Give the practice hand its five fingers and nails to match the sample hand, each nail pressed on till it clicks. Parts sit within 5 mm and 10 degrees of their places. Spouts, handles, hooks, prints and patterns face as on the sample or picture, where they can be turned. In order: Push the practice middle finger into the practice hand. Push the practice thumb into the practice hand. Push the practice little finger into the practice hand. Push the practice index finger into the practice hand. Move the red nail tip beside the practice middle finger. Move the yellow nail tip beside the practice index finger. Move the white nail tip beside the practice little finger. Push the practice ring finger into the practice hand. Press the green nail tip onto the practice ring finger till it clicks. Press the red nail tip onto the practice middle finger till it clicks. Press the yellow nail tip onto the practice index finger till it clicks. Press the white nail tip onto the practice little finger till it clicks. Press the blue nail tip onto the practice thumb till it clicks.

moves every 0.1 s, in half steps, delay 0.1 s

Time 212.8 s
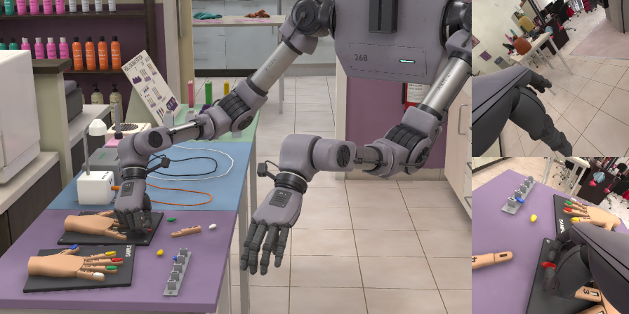C518 R438681672523597502471509405003t516532609i522557610m505544572r489540564l473538558e497621741 L509650564489599491548514587096t515512623i526395624m505394625r484394622l460398603e593619636

Rt500493500i501506500m500500501r500500501l500500501
Rm500500502r500500502
Rt500499500l500500502
Rt500502500
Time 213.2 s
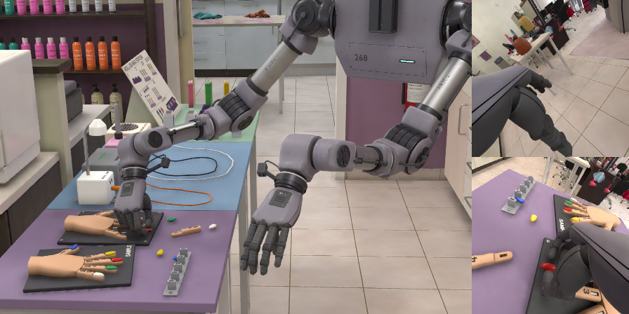C518 R438681672523597502471509405013t516525609i522563610m505544574r489540565l473537559e497621741 L509650564489599491548514587096t515512623i526395624m505394625r484394622l460398603e593619636

Rt500503500
hold
Rt500502500
hold
R500492500
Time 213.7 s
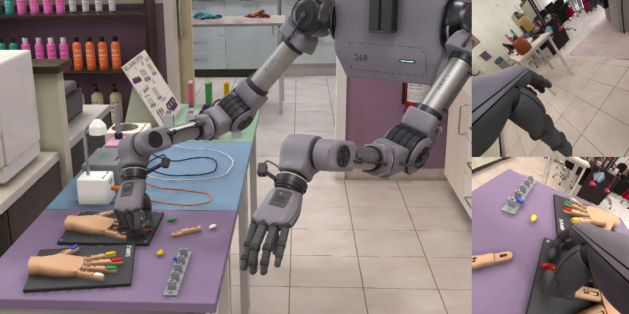C518 R438681672523597502471509405010t516529609i522564610m505544574r489540566l473537560e497621741 L509650564489599491548514587096t515512623i526395624m505394625r484394622l460398603e593619636

R500480500
R497476499495502506500
R498482494487502512500
R501488489480502517500
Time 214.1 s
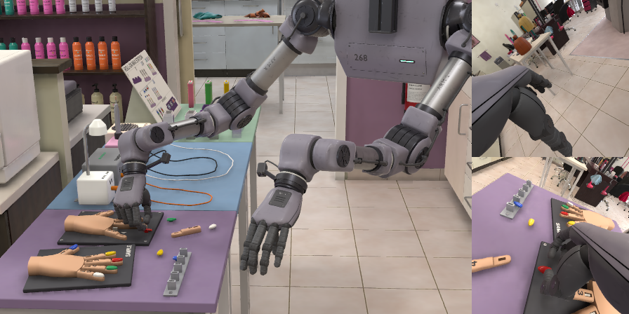C518 R437677671518598498470503405009t516529609i522564610m505544574r489540566l473537560e497620745 L509650564489599491548514587096t515512623i526395624m505394625r484394622l460398603e593619636

R501494489477502520500
R498496488477502520500
R498496488476502518500
R498502492480502517500
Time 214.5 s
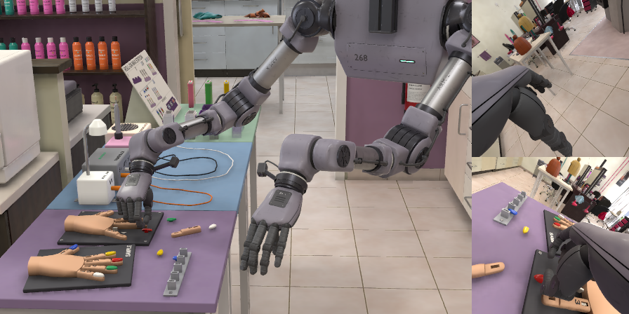C518 R436676668504598481470483406009t516529609i522564610m505544574r489540566l473537560e500620753 L509650564489599491548513587096t515512623i526395624m505394625r484394622l460398603e593619636

R499510496487500511500
R501516496493500504500
R500514494
R499508492
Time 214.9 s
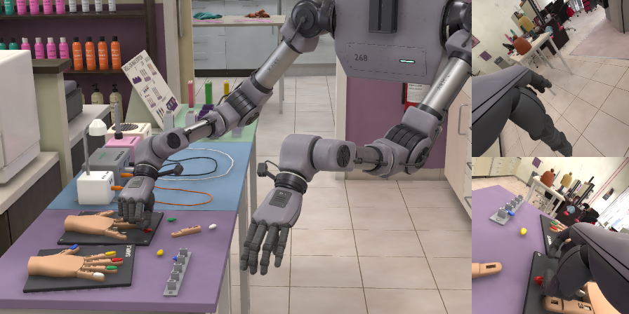C518 R436678666499597474471475408009t516529609i522564610m505544574r489540566l473537560e502621753 L509650564489599491548514587096t515512623i526395624m505394625r484394622l460398603e593619636

R498504494
R498502494
R500502494t499499500
hold
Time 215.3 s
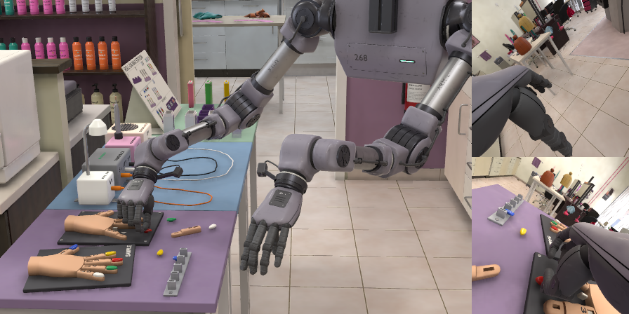C518 R436679665499597474471475408008t516530608i522564610m505544574r489540566l473537560e502622751 L509650564489599491548514587096t515512623i526395624m505394625r484394622l460398603e593619636

R499500498t499498500
hold
hold
hold
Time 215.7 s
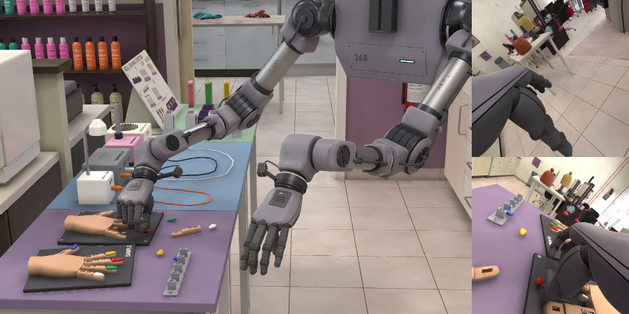C518 R436679665499597474471475408010t515529608i522564610m505544574r489540566l473537560e502622751 L509650564489599491548514587096t515512623i526395624m505394625r484394622l460398603e593619636

R502498499
R500494500
R499492504504500501500
R499490511511500501500t500501500
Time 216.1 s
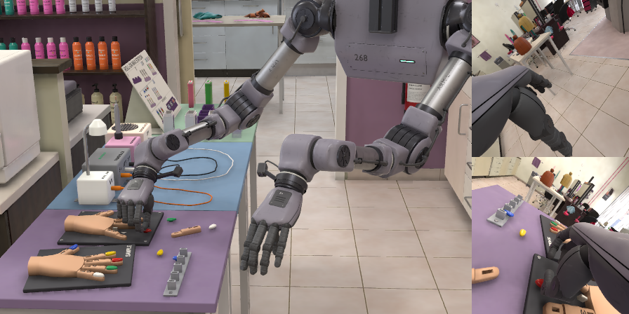C518 R436678665499597476471476407010t515528608i522564610m505544574r489540566l473537560e502622751 L509650564489599491548514587096t515512623i526395624m505394625r484394622l460398603e593619636

R499492517521500500500
R497492524529500497500
R497492522527500498500
R498492520523500499500
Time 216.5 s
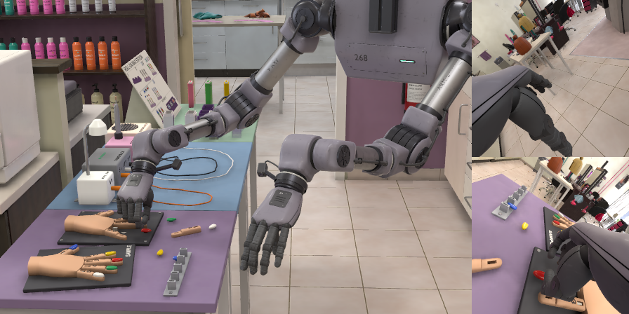C518 R435676670500600493471493405009t515529608i522564610m505544574r489540566l473537560e501621751 L509650564489599491548514587096t515512623i526395624m505394625r484394622l460398603e593619636

R500496513
R499500504504500501500
hold
hold
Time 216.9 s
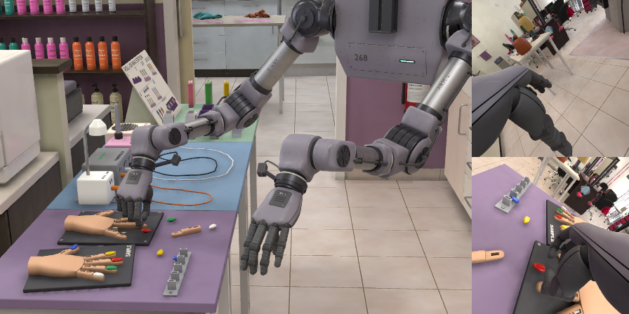C518 R435676672500600499470499404009t515529608i522564610m505544574r489540566l473537560e501621750 L509650564489599491548514587096t515512623i526395624m505394625r484394622l460398603e593619636

R506512498
R510522497
R508526498
R502520499500498500500
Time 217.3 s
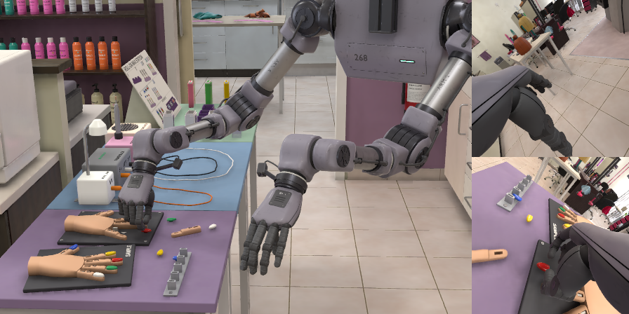C518 R437680672500600499471499404009t515529608i522564610m505544574r489540566l473537560e503623749 L509650564489599491548514587096t515512623i526395624m505394625r484394622l460398603e593619636

R500512500
hold
R500502500
hold
Rt500499501
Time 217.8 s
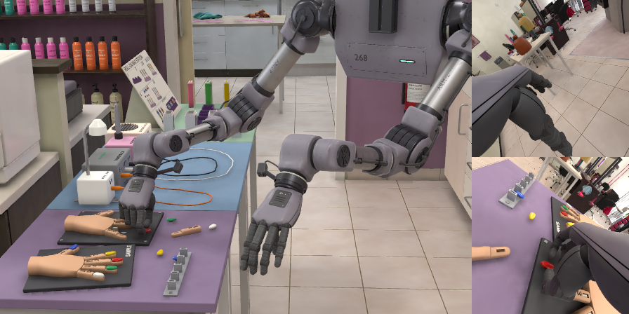C518 R437681672500600499471499404009t515529608i522564610m505544574r489540566l473537560e503623748 L509650564489599491548514587096t515512623i526395624m505394625r484394622l460398603e593619636

R501502502499500498500
hold
R499502503
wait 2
Ri500499500
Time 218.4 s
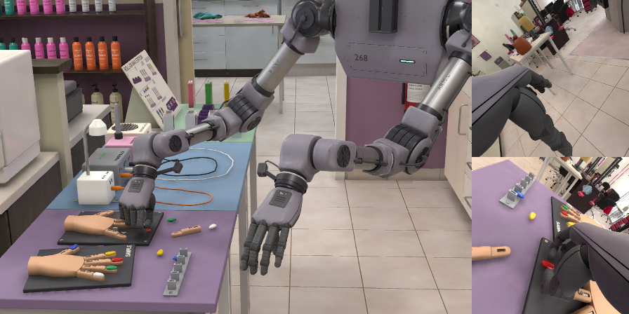C518 R437681672501600499471499404009t516529608i522563610m505544574r489540566l473537560e503623748 L509650564489599491548514587096t515512623i526395624m505394625r484394622l460398603e593619636

Rt499503500i500496500
Rt499505500i499495500
Ri499495500
Ri500496500
Rt499502500
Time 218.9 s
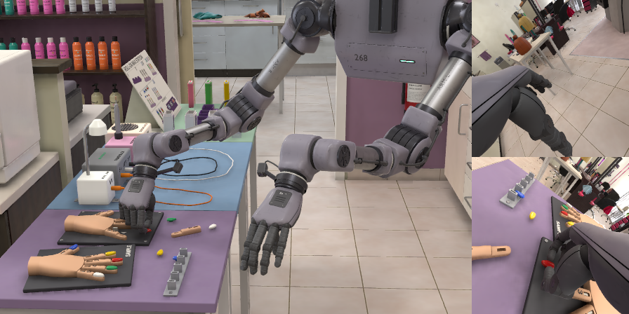C518 R437681672501600499471499404002t517533608i522558610m505544574r489540566l473537560e503623748 L509650564489599491548514587096t515512623i526395624m505394625r484394622l460398603e593619636

Rt499502500
Rt499500499i500498498
Rt500502498i500495497m500500497r500500498l500500498
Rr500500497
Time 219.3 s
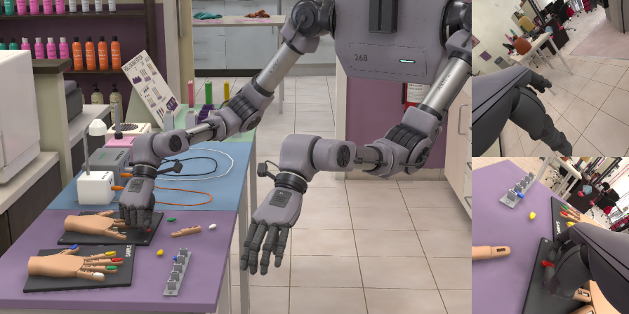C518 R437681672500600499471499404002t516533608i522557609m505544573r489540565l473537559e503623748 L509650564489599491548514587096t515512623i526395624m505394625r484394622l460398603e593619636

Rt500502499i500496499m500500497l500500497
Rt500502500i500497500m500500497r500500497
Ri500497499m500500497r500501498l500500498
Rr500501498l500501498
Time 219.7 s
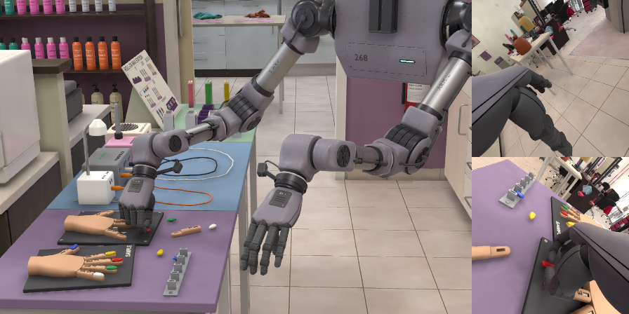C518 R437681672501600499471499404002t516533608i522556610m505544569r489540561l473537556e503623748 L509650564489599491548514587096t515512623i526395624m505394625r484394622l460398603e593619636

R500496500t500504499i500497498m500500498
R500488500t500504498i500496497m500500498r500501498l500501498
R497478503i500497498r500501498
R494474508498498501500t500503499i500498499r500500499
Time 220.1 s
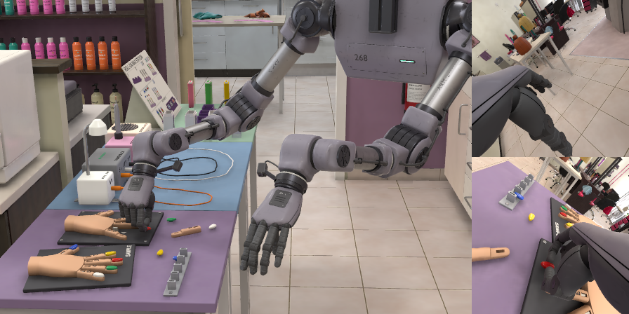C518 R436678672500600499471499404002t516533608i522556610m505544567r488542559l473539554e502622749 L509650564489599491548514587096t515512623i526395624m505394625r484394622l460398603e593619636

R485480518
R473490527498496501500i500497499m500500501
R470496531496496501500r500500501
R475498527496496501500l500500501
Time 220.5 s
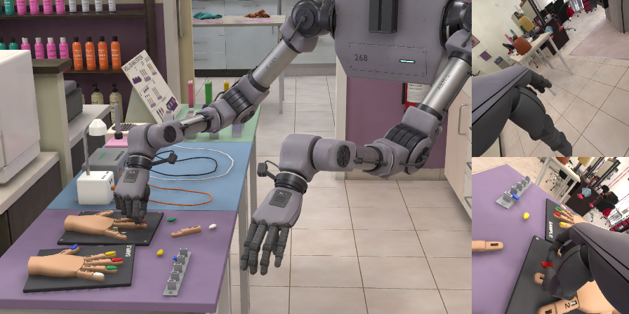C518 R432676677500600497474497404002t516533609i522556610m505544567r488541559l473539554e498617754 L509650564489599491548514587096t515512623i526395624m505394625r484394622l460398603e593619636

R485500518
hold
hold
R500500500
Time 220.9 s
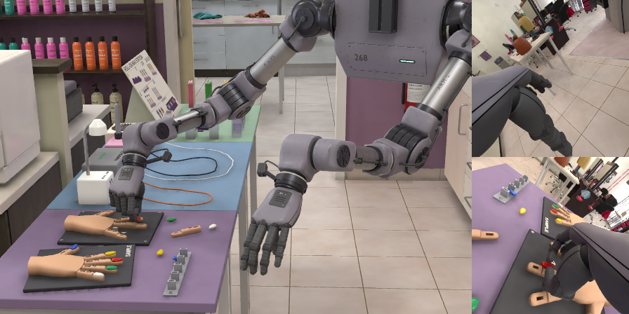C518 R430676679500600496475496403002t516533609i522556610m505544567r488542560l473539554e496616755 L509650564489599491548514587096t515512623i526395624m505394625r484394622l460398603e593619636

hold
R507502502
R517504501500502500500
R521506502
R516510499500502500500
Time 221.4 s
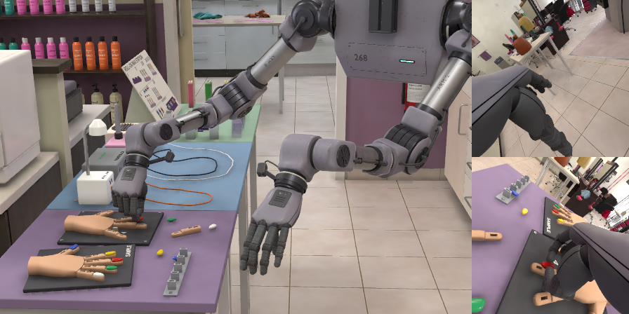C518 R432676679500600496474496404002t516533609i522556610m505544567r488542560l473539554e498616757 L509650564489599491548514587096t515512623i526395624m505394625r484394622l460398603e593619636

R508510499
hold
hold
hold
hold
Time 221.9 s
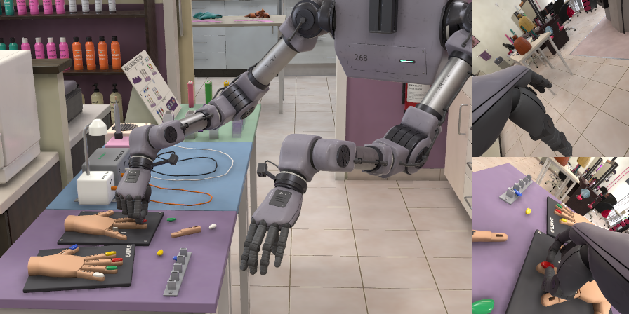C518 R434677679500600496473496404002t516533609i522556610m505544567r488542560l473539554e499617757 L509650564489599491548514587096t515512623i526395624m505394625r484394622l460398603e593619636

R498502501499502498500
R498504501
R500504500
R502504499
R502506499
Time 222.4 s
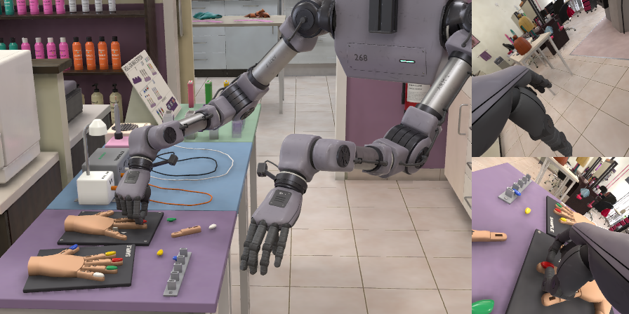C518 R433678679500600496472496404002t515533609i522556610m505544567r488542560l473539554e499617757 L509650564489599491548514587096t515512623i526395624m505394625r484394622l460398603e593619636

R502506499
R503508501
Rt502504498
Rt502505498i500496498m500500499r500500499l500500499
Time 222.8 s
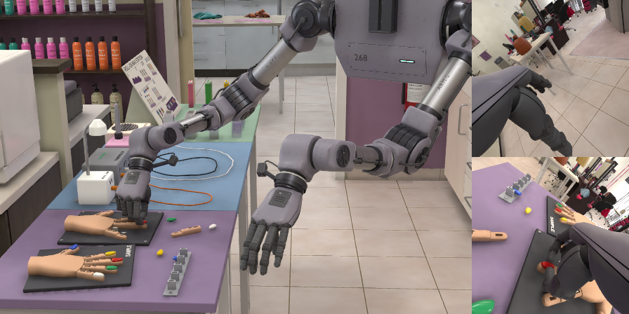C518 R433679679500600496472496404002t515533608i522556610m505544567r488542560l473539554e499617757 L509650564489599491548514587096t515512623i526395624m505394625r484394622l460398603e593619636

Rt502506497i499495497m500501498r500501498l500501498
Rt502507497i499494496m500500497r500501497
Rt502508497i499493496m500500497l500501498
R504506501m500501498
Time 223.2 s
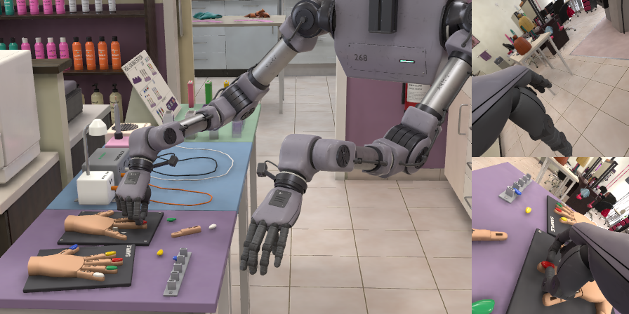C518 R433679679500600496472496404002t516533608i522556609m505544565r488542557l472540553e499617757 L509650564489599491548514587096t515512623i526395624m505394625r484394622l460398603e593619636

R504510501t502509496i499492496r500500499
R505516503m500501499l500500499
R507520502
R510530505t503511496i499490495
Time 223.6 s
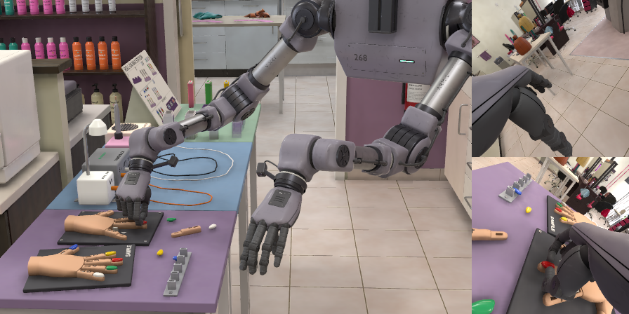C518 R433679679500600496472496404003t515533607i522556609m505545563r488543556l472540551e500618756 L508649564489599491548514587096t515512623i526395624m505394625r484394622l460398603e593619636

R514538506t503513495i499489494
R511532507t501510498i499490496
Rt501507500i499493498m500499502r500500501l500500501
Rt501503502i500496500m500499504r500499503l500499503
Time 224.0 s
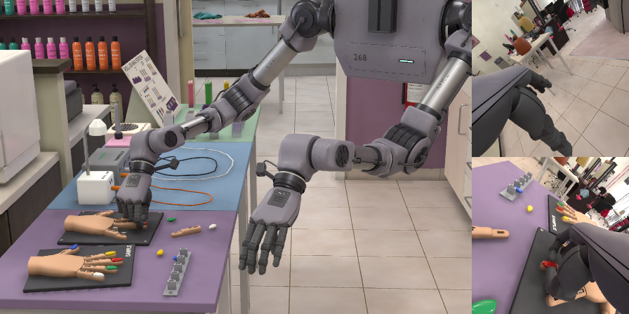C518 R434681679500600495473495404002t515533605i522556607m505545563r488542556l472540551e500618756 L508649564489599491548514587096t515512623i526395624m505394625r484394622l460398603e593619636

Rm500499505r500499504l500499504
Rm500499504r500499504l500499504
Rm500499503r500499503
Rm500500502r500499502
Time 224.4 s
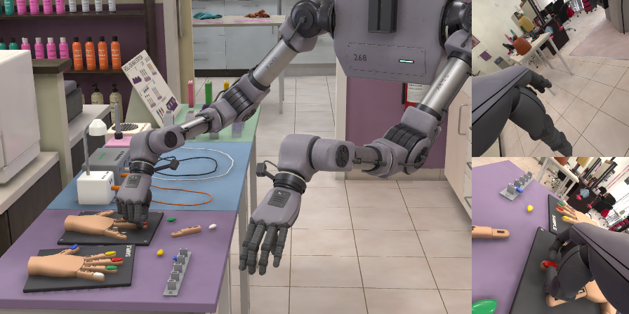C518 R434681679500600495473495404001t515533605i522556607m505544568r488541561l473539555e500618756 L508650564489599491548514587096t515512623i526395624m505394625r484394622l460398603e593619636

Rm500500502
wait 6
Rr500500501l500499501
hold
hold
hold
hold
hold
R511528507
hold
hold
R513530506
R513532506
R513534508
